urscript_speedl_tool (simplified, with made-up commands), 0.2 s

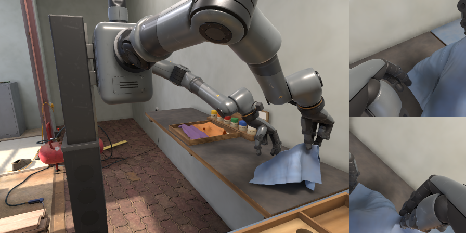R 418 258 633, -1 100 0, 88 1 48, 0, tips 15 40 125, 24 54 125, 6 53 126, -14 43 56. L 342 334 756, -3 93 -37, -92 -17 -36, 62, tips 16 -8 123, 27 -86 124, 6 -86 125, -13 -40 66. Base. Camera 1218, 0 25 97, 100 1 0

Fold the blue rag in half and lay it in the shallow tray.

right: speedl(in_tool([0.000, 0.000, 0.000, 0.00, 0.00, 0.00]), a=5)
right: rq_move(255)
right: set_thumb([0.000, 0.000, 0.000])
right: set_index([0.000, 0.000, 0.000])
right: set_middle([0.000, 0.000, 0.000])
right: set_ring([0.000, 0.000, 0.000])
left: speedl(in_tool([0.021, -0.008, 0.023, -0.26, 0.43, -0.30]), a=5)
left: rq_move(90)
left: set_thumb([0.000, 0.000, 0.000])
left: set_index([0.000, 0.000, 0.000])
left: set_middle([0.000, 0.000, 0.000])
left: set_ring([0.000, 0.000, 0.000])
set_base([0.000, 0.000, 0.00])
